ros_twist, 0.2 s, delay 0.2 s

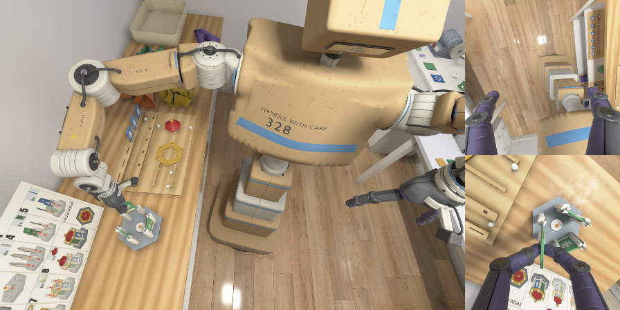R 349 -504 183, 1 2 -100, 77 64 2, 0, tips 0 -8 145, 0 6 146. L 294 183 533, 0 0 -100, 0 -100 0, 126, tips 0 75 146, 0 -74 147. Base. Camera 506 -143 972, -50 -4 -86, -23 97 8

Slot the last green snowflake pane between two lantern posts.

right_twist: {linear: {x: -0.002, y: 0.000, z: -0.040}, angular: {x: 0.00, y: 0.00, z: 0.00}}
right_gripper: {position: 0.000}
right_thumb: {thumb_x: 0.000, thumb_y: 0.000, thumb_z: 0.000}
right_index: {index_x: 0.000, index_y: 0.000, index_z: 0.000}
left_twist: {linear: {x: 0.000, y: 0.000, z: 0.000}, angular: {x: 0.00, y: 0.00, z: 0.00}}
left_gripper: {position: 0.126}
left_thumb: {thumb_x: 0.000, thumb_y: 0.000, thumb_z: 0.000}
left_index: {index_x: 0.000, index_y: 0.000, index_z: 0.000}
cmd_vel: {linear: {x: 0.000, y: 0.000}, angular: {z: 0.00}}
